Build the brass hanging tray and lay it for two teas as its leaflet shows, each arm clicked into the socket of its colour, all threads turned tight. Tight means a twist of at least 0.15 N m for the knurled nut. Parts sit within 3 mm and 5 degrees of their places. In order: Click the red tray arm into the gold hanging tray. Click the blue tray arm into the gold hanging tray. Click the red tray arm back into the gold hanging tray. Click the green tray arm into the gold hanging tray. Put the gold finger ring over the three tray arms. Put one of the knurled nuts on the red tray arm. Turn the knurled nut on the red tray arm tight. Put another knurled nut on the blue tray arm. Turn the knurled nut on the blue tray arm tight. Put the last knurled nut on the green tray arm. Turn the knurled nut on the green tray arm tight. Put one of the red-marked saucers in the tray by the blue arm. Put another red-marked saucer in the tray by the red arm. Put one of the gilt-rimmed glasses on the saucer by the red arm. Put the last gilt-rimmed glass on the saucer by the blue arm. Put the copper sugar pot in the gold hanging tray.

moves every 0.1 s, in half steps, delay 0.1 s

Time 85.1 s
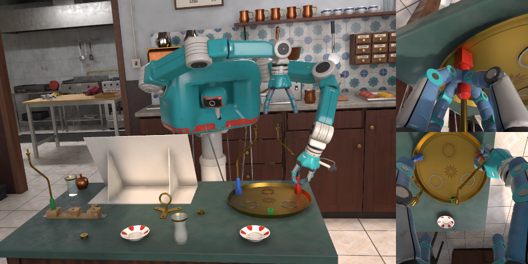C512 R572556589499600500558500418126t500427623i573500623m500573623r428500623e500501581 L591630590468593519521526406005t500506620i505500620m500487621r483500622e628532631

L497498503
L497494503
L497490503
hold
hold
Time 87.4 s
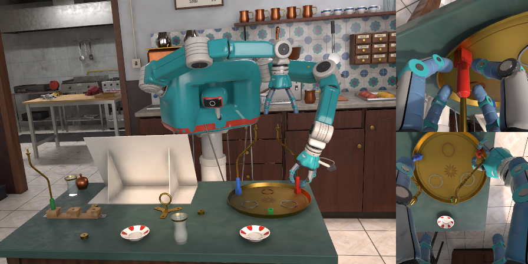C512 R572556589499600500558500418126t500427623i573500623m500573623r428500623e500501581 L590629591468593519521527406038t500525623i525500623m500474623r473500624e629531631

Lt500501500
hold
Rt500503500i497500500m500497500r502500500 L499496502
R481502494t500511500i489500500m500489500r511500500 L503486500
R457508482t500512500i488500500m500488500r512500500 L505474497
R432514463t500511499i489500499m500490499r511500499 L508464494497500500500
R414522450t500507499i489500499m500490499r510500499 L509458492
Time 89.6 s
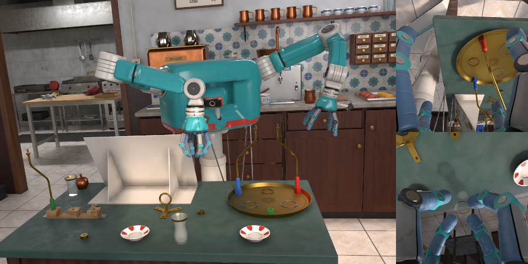C512 R490582543494599490534493406032t500473622i520500620m500519621r481500621e428508563 L615580607473596502562519424126t500570624i572500623m500428623r428500624e645495667

R395528487492526506500 L527450533502464491500t500502500
R393526498491526508500 L524450531502464491500e505488559
R393526506491526508500i505500502r495500502 L522448529502462491500e506496558
R393524514491526508500r498500501 L518446528502462491500
R394524523492526506500 L513444524504464493500
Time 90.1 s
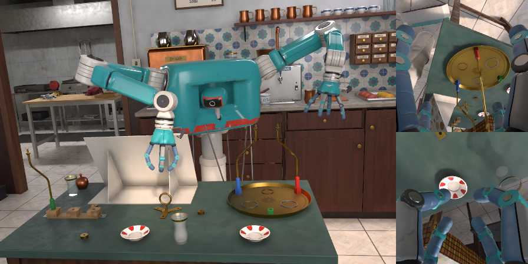C512 R462590541485598485511487402041t500473623i528500623m500527623r473500623e409510571 L623567615482598495586513451126t500573623i573500623m500427623r427500623e647491684

R394522528494524508500 L504442520505464494500
R396522532492524509500 L497440516506464492500
R398520536492524509500 L485442511505462491500
R398520539495524509500 L474444506504462493500
R398520542495524509500 L460448500505464494500
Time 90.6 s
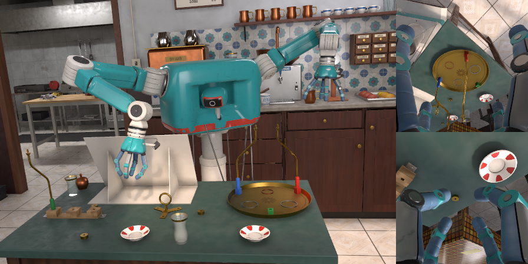C512 R434597549475595483490480403041t500473623i528500623m500527623r472500623e392510585 L622552619491599493598508484126t500573623i573500623m500427623r427500623e645487692

R397520544495522509500 L453454494508464494500
R398520542496520507500 L445458490508462494500e472454465
R399520545496520507500 L439462488507462495500e464452462
R399520548496518507500 L434464485508464497500
R399522548499516507500 L431468483508464497500
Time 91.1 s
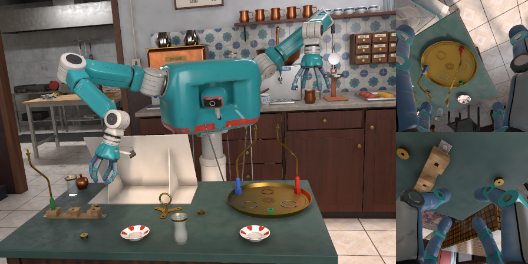C512 R406603560465592486472475407041t500473623i528500623m500527623r472500623e382508601 L608541616498600497598502518126t500573623i573500623m500427623r427500623e639477685

R399522545499512504500 L421472475507466498500
R397522544 L414478468504470498500
R396524545499502502500e488488551 L417490468504482498500e437458441
R400526543e492492540 L428500470e442468448
R412526535e496496523 L451508474
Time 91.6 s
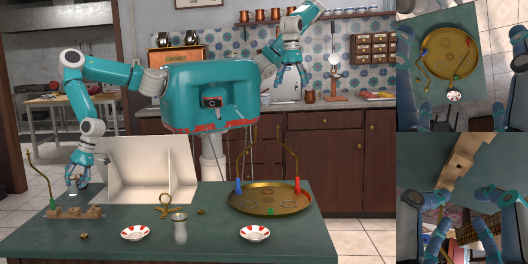C512 R379610572461591487466473410041t500473623i528500623m500527623r472500623e377504616 L587536609501600502591498541126t500573623i573500623m500427623r427500623e625465670

R426524529 L473514479
R449520517 L486512488
R467520508
R482512503
hold
